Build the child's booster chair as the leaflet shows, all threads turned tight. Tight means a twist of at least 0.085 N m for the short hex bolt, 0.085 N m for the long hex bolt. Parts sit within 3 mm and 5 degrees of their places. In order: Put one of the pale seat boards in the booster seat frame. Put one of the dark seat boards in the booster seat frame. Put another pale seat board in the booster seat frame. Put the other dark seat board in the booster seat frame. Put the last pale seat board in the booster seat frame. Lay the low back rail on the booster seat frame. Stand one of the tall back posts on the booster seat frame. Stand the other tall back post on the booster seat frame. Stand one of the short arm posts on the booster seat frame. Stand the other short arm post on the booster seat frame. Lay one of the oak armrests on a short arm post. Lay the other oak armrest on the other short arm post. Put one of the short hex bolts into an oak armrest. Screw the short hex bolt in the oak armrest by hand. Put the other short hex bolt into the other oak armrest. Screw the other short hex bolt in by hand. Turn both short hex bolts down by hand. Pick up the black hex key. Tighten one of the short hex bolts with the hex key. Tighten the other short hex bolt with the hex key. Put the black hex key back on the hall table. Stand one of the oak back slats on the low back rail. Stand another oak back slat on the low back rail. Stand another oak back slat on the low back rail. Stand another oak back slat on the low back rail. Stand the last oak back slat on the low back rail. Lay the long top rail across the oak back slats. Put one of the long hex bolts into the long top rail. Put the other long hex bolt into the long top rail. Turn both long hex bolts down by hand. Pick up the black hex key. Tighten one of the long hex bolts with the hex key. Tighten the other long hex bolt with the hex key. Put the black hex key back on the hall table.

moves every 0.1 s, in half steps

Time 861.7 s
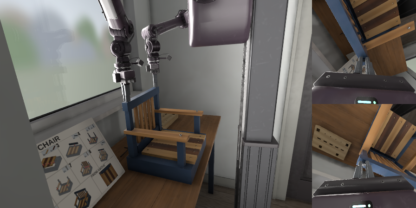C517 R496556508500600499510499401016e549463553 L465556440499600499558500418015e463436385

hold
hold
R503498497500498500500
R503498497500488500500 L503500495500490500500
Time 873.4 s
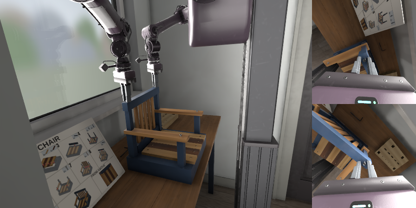C517 R496556508500600500454499589019e547457553 L465556440500600500432500574018e458460372

R501498498500392500500 L501498498500400500500e500498502
R501498496500394500500e491490496 L501500498500400500500
R501498498500392500500 L501498498500400500500e497496503
R501498498500392500500 L501498496500400500500e499494502
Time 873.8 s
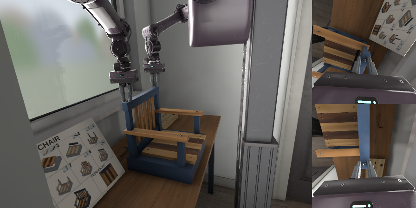C517 R496556508499600500407499537019e546455553 L465556440500600500401500516018e458460372

R501498498500396500500 L501498498500400500500
R503500497500416500500 L503500497500400500500e499500502
R501498498500440500500 L503500497500404500500e497492505
R501498498500466500500 L501498498500422500500
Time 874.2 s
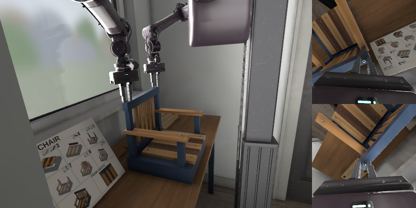C517 R496556508500600500405499468019e546454552 L465556440500600500418500443018e458459372

L501498498500444500500
L501500496500470500500
hold
L501498498
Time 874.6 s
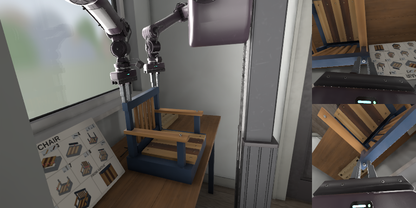C517 R496556508500600499409499459019e546454552 L465556440500600500443500418018e458461372

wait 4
R501500498
hold
hold
hold
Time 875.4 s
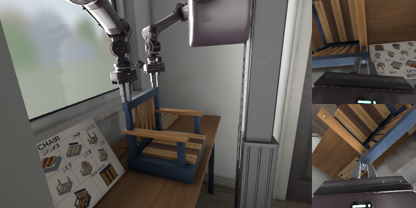C517 R496556508500600499409499459019e546454552 L465556440500600500442500418018e458461372

R501498498500500500481 L501498498500498500481
hold
hold
L503500497
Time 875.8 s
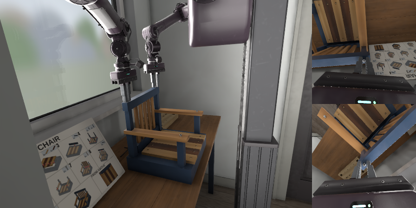C517 R496556508500600499409499459010e546454552 L465556440500600500443500418009e458461372

hold
hold
R501498498502512500500 L501500498500512500500
R501498498502532500500 L501500498502534500500
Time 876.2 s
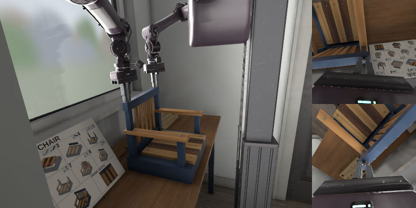C517 R496556508500600500407500463009e546454552 L465556440500600500440500420009e458461372

R501498498500558500500 L501500498502558500500
R503498497500582500500 L503500497500582500500e498478509
R503498497500596500500 L503500497500596500500
R501498498500600500500 L501500498500600500500
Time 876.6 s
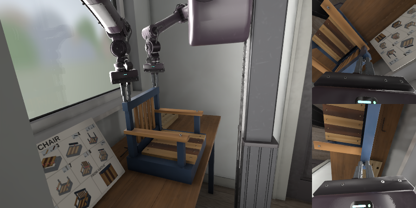C517 R496556508500600500404500529009e546455553 L465556440500600500403500475009e458457373

R501498498500602500500 L501500498500602500500e502476514
R501498498500602500500 L501500498500602500500
R501498498500602500500e496502499 L503500497500602500500
R501498498502602500500 L503500497502602500500
